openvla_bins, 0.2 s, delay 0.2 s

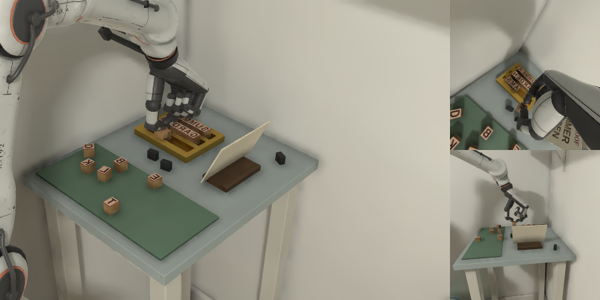R -137 -45 1294, -18 91 37, 48 -25 84, 5, tips 23 47 155, 26 83 157, 9 64 89, -15 61 79, -31 60 72. Camera 769, 6 -83 -55

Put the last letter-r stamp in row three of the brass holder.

132 126 133 137 95 100 0 128 128 128 128 128 128 128 128 128 128 128 128 128 128 128
